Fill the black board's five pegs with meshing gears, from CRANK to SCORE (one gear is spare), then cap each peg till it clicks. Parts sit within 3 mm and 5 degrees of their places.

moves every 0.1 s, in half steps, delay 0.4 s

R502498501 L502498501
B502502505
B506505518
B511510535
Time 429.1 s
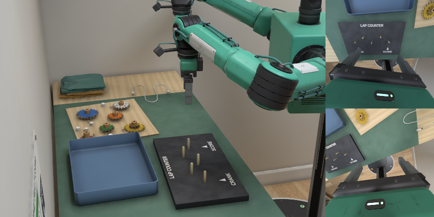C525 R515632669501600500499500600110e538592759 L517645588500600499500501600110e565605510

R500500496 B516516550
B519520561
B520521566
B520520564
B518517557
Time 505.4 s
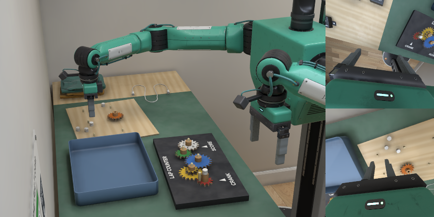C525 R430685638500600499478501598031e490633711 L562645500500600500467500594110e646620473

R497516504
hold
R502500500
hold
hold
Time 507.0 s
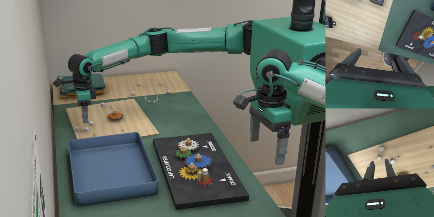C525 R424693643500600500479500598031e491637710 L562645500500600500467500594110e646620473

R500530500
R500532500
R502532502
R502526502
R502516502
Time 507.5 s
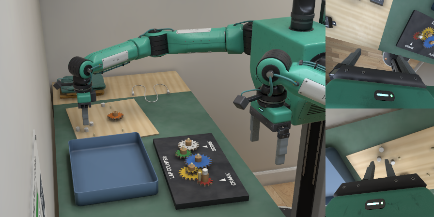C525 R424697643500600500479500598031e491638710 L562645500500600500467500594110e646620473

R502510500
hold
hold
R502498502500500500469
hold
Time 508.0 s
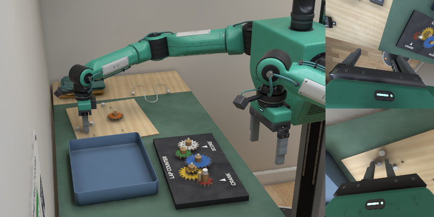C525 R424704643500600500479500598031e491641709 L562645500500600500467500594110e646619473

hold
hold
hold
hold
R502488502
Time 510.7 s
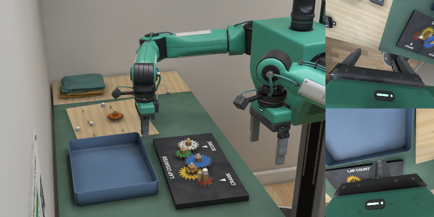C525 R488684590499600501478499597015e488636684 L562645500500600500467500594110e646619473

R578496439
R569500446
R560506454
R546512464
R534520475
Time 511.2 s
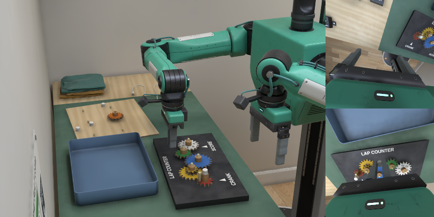C525 R508683574499600500477500597015e490636668 L562645500500600500467500594110e646619473

R522520485
R511516496
R502510500
hold
hold
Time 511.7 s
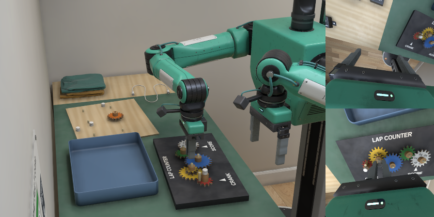C525 R521687563499600500477500597015e495637654 L562645500500600500467500594110e645619473

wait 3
R502498502
R502500502500500498500
R502502502
R502506502
R500508502
R500508502
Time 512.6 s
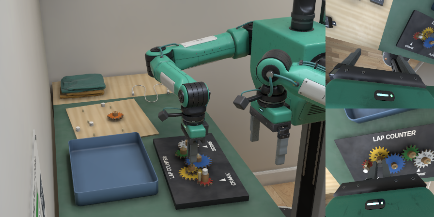C525 R521689563499600500477500597015e495639653 L562645500500600500467500594110e646619473

R502508502
R502508502
R502508502
R502510502
R502510502
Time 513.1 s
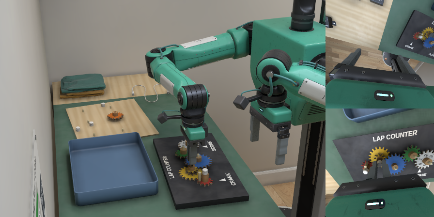C525 R521691563500600500477500597015e495640653 L562645500500600500467500594110e645619473

R502512502
R502514502
R500498502
hold
hold
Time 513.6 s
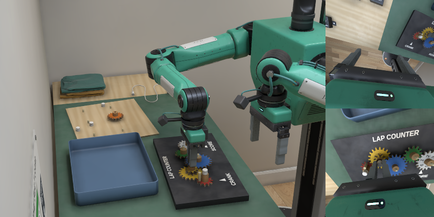C525 R521692563500600500477500597015e495641653 L562645500500600500467500594110e645619473

hold
hold
hold
hold
R502496502
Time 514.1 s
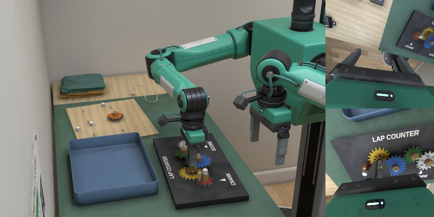C525 R521693563500600500477500597015e495641653 L562645500500600500467500594110e645619473

hold
hold
R502496502500500500513
hold
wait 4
R502480502
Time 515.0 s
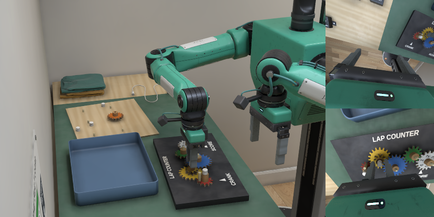C525 R521692563500600500477500597028e495641653 L562645500500600500467500594110e645619473

R497462506
R483456520500502502500
R464462539
R444476560498504500500
R430492574500506500500
R423498579500506500500
R423498579500506500500
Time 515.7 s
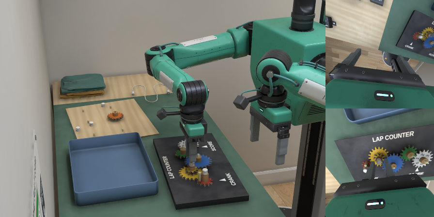C525 R519686564500600500478500597028e495637655 L562645500500600500467500594110e645619473

R423498579500506500500
R423498579500506500500
R423500579502506500500
R423500579502508500500
R423498579500508500500
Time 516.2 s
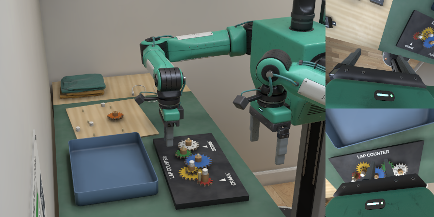C525 R501684582500600499482501598028e489636676 L562645500500600500467500594110e646619473

R423498579500506500500
R425500580500506500500
R425500580502506500500
R423498579502506500500
R424498577500506502500
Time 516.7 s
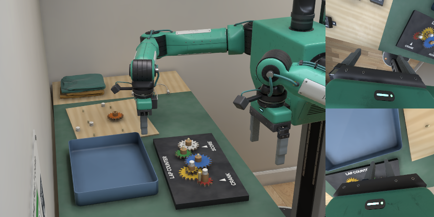C525 R480684603500600499489501599028e489635697 L562645500500600500467500594110e646619473

R424498577500506502500
R423498579500506500503
R423498579500506500500
R425500578500506500500
R428504576502506500500
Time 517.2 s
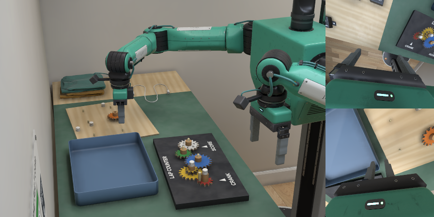C525 R459684624500600499494501600028e491635713 L562645500500600500467500594110e646619473

R433510569502506502500
R445518558500506502500
R459528546
R473532530500502500500
R483532518
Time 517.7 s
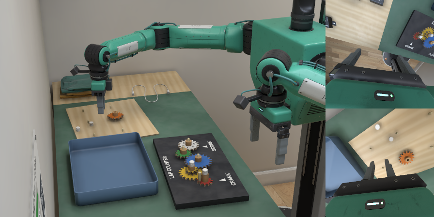C525 R438684644501600500499500600031e493634721 L562645500500600500467500594110e646619473

R493524509
R499516504
R502508502
hold
hold
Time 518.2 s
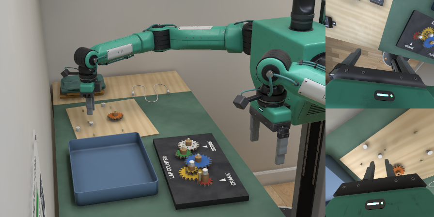C525 R427692655500600499503501600031e494637722 L562645500500600500467500594110e646619473

hold
hold
R500512500
R500528500
R502538500
R502538500
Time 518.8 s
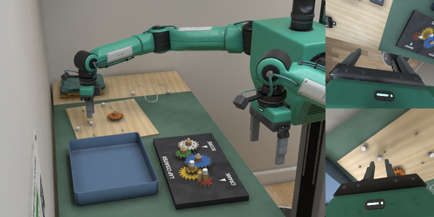C525 R427694655500600500503500600031e494638722 L562645500500600500467500594110e646619473

R502528502
R502516502
hold
hold
R502498500500500500469
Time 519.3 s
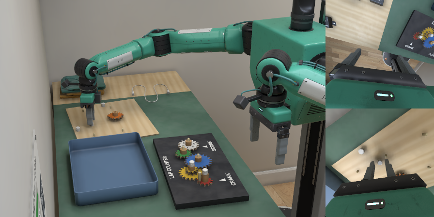C525 R427702655500600500503500600031e494641721 L562645500500600500467500594110e646619473

hold
hold
hold
hold
hold
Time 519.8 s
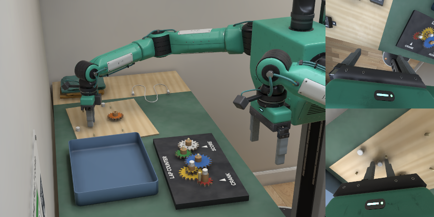C525 R427704655500600500503500600018e494642721 L562645500500600500467500594110e646619473

R502490502
R502472502
R504450501
R509428495
R525426482500498500500
R552440461500496500500
R573464444500494500500
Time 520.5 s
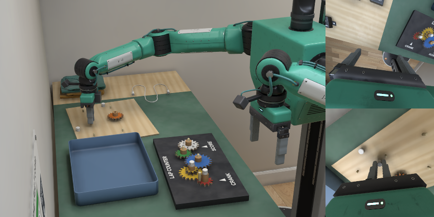C525 R427700655500600500503500600015e494641721 L562645500500600500467500594110e646619473

R583482436500494500500
R587492432500494500500
R589494433500494500500
R587494434500494500500
R587494434498494498500
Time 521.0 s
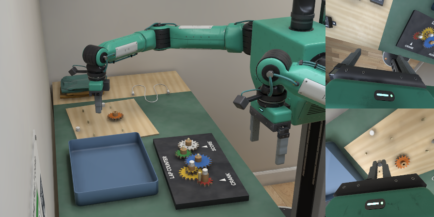C525 R439686646499600500499500600015e494635723 L562645500500600500467500594110e646619473

R587496434498492498500
R587496434
R587496434500494500500
R587494434500492500500
R587494434498492500500
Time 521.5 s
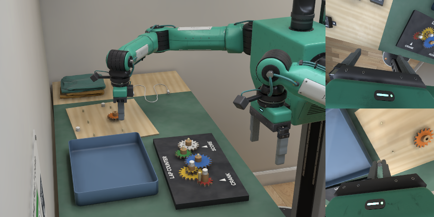C525 R462685627500600500494500600015e492636718 L562645500500600500467500594110e646619473

R585494434498494500500
R587494434500494500500
R587494434500494498500
R587494434498494498500
R587494436498494500500
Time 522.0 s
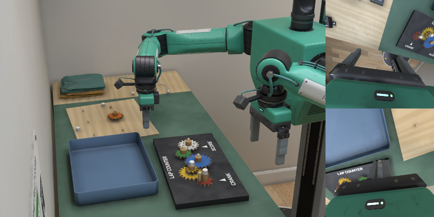C525 R485684609499600500487500599015e490637705 L562645500500600500467500594110e646619473

R584496438498494500500
R580496439500494500500
R571500446500494500500
R562506455498494500500
R550514465
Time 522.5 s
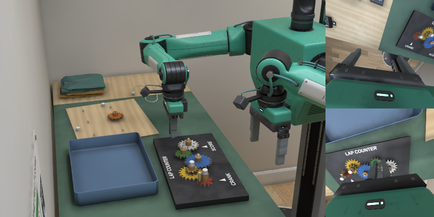C525 R509683591500600500482500598015e488638684 L562645500500600500467500594110e646619473

R536520477
R520520487500498500500
R509516493
R504510499
hold
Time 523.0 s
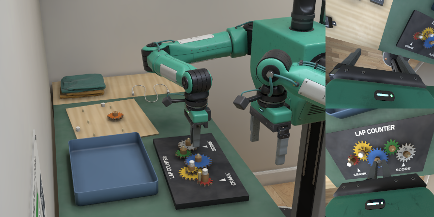C525 R525685578500600500478500597015e491639666 L562645500500600500467500594110e645619473

hold
hold
hold
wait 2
R500500502
R499504504
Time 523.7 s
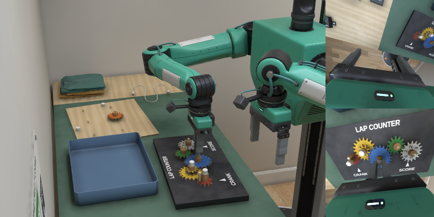C525 R527688576500600500477500597015e492641663 L562645500500600500467500594110e646619473

R501508504
R502508502
R502508502
R502508502
R502508502
R500508502
R500508502
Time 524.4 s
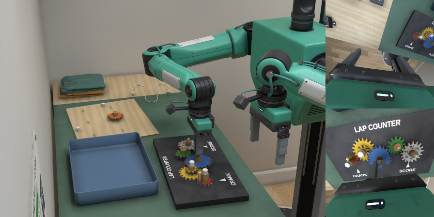C525 R527690576500600500477500597015e492642664 L562645500500600500467500594110e646619473

R502510502
R502512502
R502514502
R500498502
hold
